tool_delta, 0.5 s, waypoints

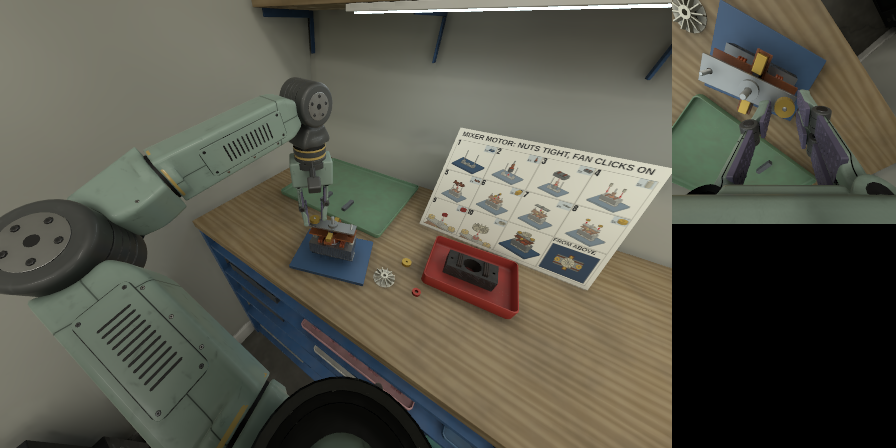R -52 347 423, 0 100 0, -99 0 -16, 31. Base. Head 3 42. Camera 1350, 0 67 74, 100 0 0

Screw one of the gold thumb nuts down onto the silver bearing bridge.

R500501500501500371500 B499500500
